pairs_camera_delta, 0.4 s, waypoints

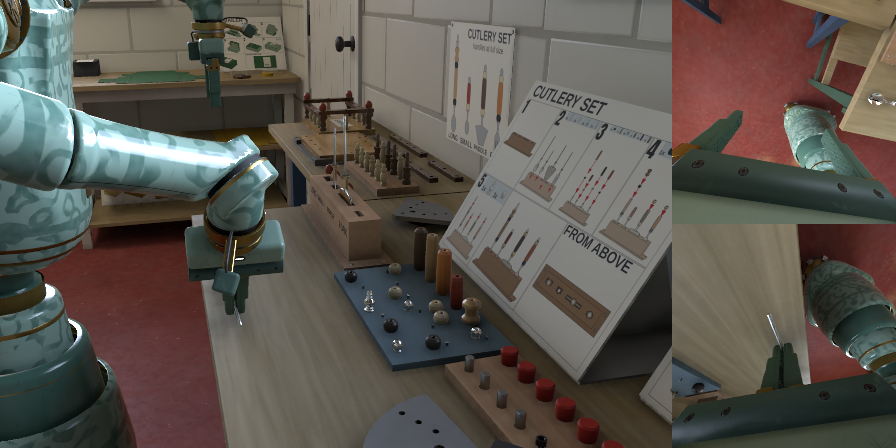R -130 101 863, -10 72 68, -97 8 -23, 2. L -258 -268 1421, 1 94 33, 24 32 -92, 110. Base. Camera 402, -1 -94 -33

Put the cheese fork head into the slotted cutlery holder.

R: position x=+14 y=-47 z=+11 rotation rx=-6.6 ry=-5.2 rz=-12.9 grip=-2 | L: position x=+0 y=+0 z=+0 | base forward=+0 left=+0 turn_left=+0.0
